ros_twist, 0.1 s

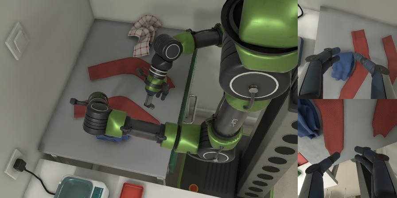R 340 31 244, 2 5 -100, -35 -94 -6, 35, tips 0 -26 145, 12 26 147, -12 25 146. L 547 153 272, 43 -12 -90, 6 -99 16, 35, tips 0 27 145, 12 -25 146, -12 -25 146. Base. Camera 139 614 1277, 19 -48 -85, -96 -26 -7

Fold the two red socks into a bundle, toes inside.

right_twist: {linear: {x: -0.003, y: 0.131, z: -0.026}, angular: {x: -0.08, y: 0.03, z: -0.17}}
right_gripper: {position: 0.035}
right_thumb: {thumb_x: 0.000, thumb_y: 0.000, thumb_z: 0.000}
right_index: {index_x: 0.000, index_y: 0.000, index_z: 0.000}
right_middle: {middle_x: 0.000, middle_y: 0.000, middle_z: 0.000}
left_twist: {linear: {x: 0.177, y: -0.116, z: -0.084}, angular: {x: 0.06, y: 0.79, z: 0.58}}
left_gripper: {position: 0.035}
left_thumb: {thumb_x: 0.000, thumb_y: 0.000, thumb_z: 0.000}
left_index: {index_x: 0.000, index_y: 0.000, index_z: 0.000}
left_middle: {middle_x: 0.000, middle_y: 0.000, middle_z: 0.000}
cmd_vel: {linear: {x: 0.000, y: 0.000}, angular: {z: 0.00}}
